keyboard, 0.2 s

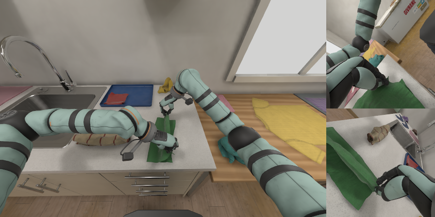R 24 393 384, 14 99 0, -99 14 8, 0, tips 15 41 101, 20 49 105, 4 40 102. L 24 390 190, 17 98 6, -98 17 4, 0, tips 10 -42 102, 17 -33 102, 4 -45 106. Base. Head 0 35. Camera 1365, 0 68 73, 100 0 0

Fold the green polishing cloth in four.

R> a8 r7 s2 l2 L> a10 r8 s1 l2
